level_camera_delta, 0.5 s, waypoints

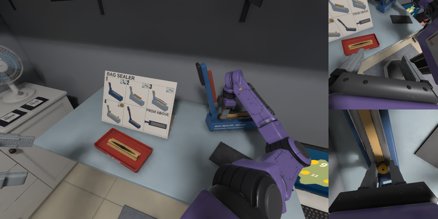R 316 513 558, 1 100 0, -3 0 -100, 33. L -315 284 165, 69 62 37, 50 -3 -87, 94. Base. Camera 1451, 0 65 76, 100 0 0

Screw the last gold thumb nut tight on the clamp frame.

R498500505500393500500 L500500500 B500500500
